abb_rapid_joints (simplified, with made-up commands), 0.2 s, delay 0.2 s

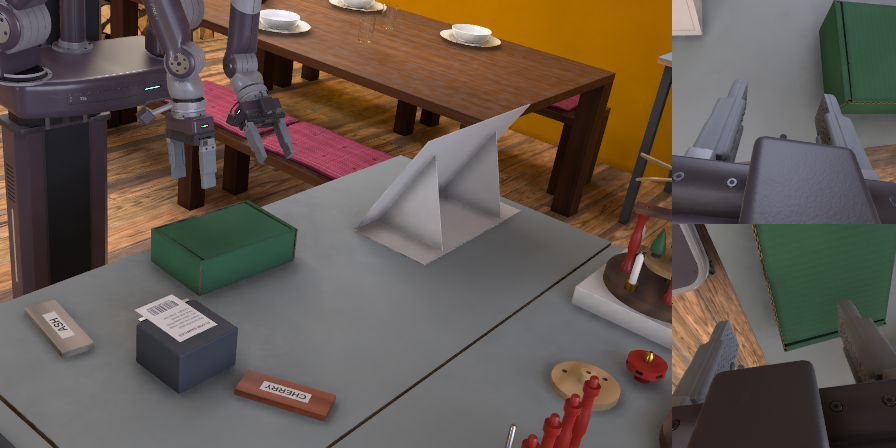R joints -25 33 10 109 -13 19 -53, 443 -31 161, 18 0 -98, 98 0 18, 86. L joints 14 1 66 114 -23 -51 0, 414 207 151, 75 -13 -65, -16 -99 1, 59. Torso joints 777. Base. Camera 1636 -946 845, -59 67 -45, 70 70 12
T_ROB_R: MoveAbsJ [-24.6,33.0,10.0,109.4,-12.8,18.7,-53.4], v10, fine, tool0;
T_ROB_R: g_MoveTo 86.3;
T_ROB_L: MoveAbsJ [13.9,1.2,66.2,114.0,-23.0,-50.9,-0.2], v10, fine, tool0;
T_ROB_L: g_MoveTo 59.5;
Set_torso [777.2];
Set_base [0.0,0.0,0.0];

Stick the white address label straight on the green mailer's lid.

T_ROB_R: MoveAbsJ [-16.3,29.9,15.5,109.7,-28.6,9.2,-46.4], v300, fine, tool0;
T_ROB_L: MoveAbsJ [13.8,1.2,66.3,113.9,-22.7,-50.9,-0.2], v10, fine, tool0;
